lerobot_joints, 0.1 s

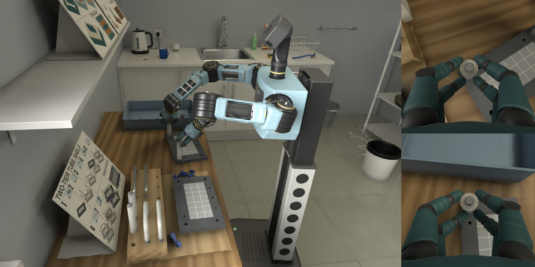R joints 87 31 -106 84 -122 98 41, 555 -273 123, 18 -62 -76, -96 -28 0, 16, tips 19 -14 130, 19 18 133, -19 17 131, -19 -8 127. L joints 101 9 -121 112 -135 65 18, 468 -40 124, 62 -15 -77, -23 -97 0, 14, tips 22 16 131, 19 -15 130, -19 -11 128, -19 16 131. Torso joints 721. Base. Camera 337 1172 859, 2 -87 -49, -100 -4 2
{"right_j1.pos": 86.7, "right_j2.pos": 30.6, "right_j3.pos": -106.0, "right_j4.pos": 84.0, "right_j5.pos": -122.3, "right_j6.pos": 98.1, "right_j7.pos": 40.8, "right_grip.pos": 15, "right_thumb_x.pos": 19.4, "right_thumb_y.pos": -14.1, "right_thumb_z.pos": 129.6, "right_index_x.pos": 18.6, "right_index_y.pos": 18.4, "right_index_z.pos": 132.5, "right_middle_x.pos": -18.6, "right_middle_y.pos": 16.7, "right_middle_z.pos": 131.0, "right_ring_x.pos": -18.6, "right_ring_y.pos": -7.6, "right_ring_z.pos": 126.5, "left_j1.pos": 101.3, "left_j2.pos": 9.1, "left_j3.pos": -120.5, "left_j4.pos": 111.8, "left_j5.pos": -134.8, "left_j6.pos": 64.9, "left_j7.pos": 18.3, "left_grip.pos": 13, "left_thumb_x.pos": 21.6, "left_thumb_y.pos": 15.6, "left_thumb_z.pos": 130.7, "left_index_x.pos": 18.6, "left_index_y.pos": -14.7, "left_index_z.pos": 130.2, "left_middle_x.pos": -18.6, "left_middle_y.pos": -11.0, "left_middle_z.pos": 128.0, "left_ring_x.pos": -18.6, "left_ring_y.pos": 16.4, "left_ring_z.pos": 130.7, "t1.pos": 721.4, "forward.pos": 0.0, "left.pos": 0.0, "turn_left.pos": 0.0}

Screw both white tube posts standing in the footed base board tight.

{"right_j1.pos": 86.6, "right_j2.pos": 30.3, "right_j3.pos": -106.2, "right_j4.pos": 83.7, "right_j5.pos": -122.4, "right_j6.pos": 98.2, "right_j7.pos": 40.9, "right_grip.pos": 16, "right_thumb_x.pos": 19.5, "right_thumb_y.pos": -14.2, "right_thumb_z.pos": 129.3, "right_index_x.pos": 18.6, "right_index_y.pos": 19.4, "right_index_z.pos": 132.6, "right_middle_x.pos": -18.6, "right_middle_y.pos": 18.0, "right_middle_z.pos": 130.9, "right_ring_x.pos": -18.6, "right_ring_y.pos": -8.6, "right_ring_z.pos": 126.5, "left_j1.pos": 101.2, "left_j2.pos": 9.0, "left_j3.pos": -120.6, "left_j4.pos": 111.7, "left_j5.pos": -135.2, "left_j6.pos": 65.0, "left_j7.pos": 18.6, "left_grip.pos": 23, "left_thumb_x.pos": 18.6, "left_thumb_y.pos": 20.6, "left_thumb_z.pos": 130.7, "left_index_x.pos": 18.6, "left_index_y.pos": -21.7, "left_index_z.pos": 130.2, "left_middle_x.pos": -18.6, "left_middle_y.pos": -17.6, "left_middle_z.pos": 129.8, "left_ring_x.pos": -18.6, "left_ring_y.pos": 19.4, "left_ring_z.pos": 130.7, "t1.pos": 721.5, "forward.pos": 0.2, "left.pos": -0.1, "turn_left.pos": 0.0}
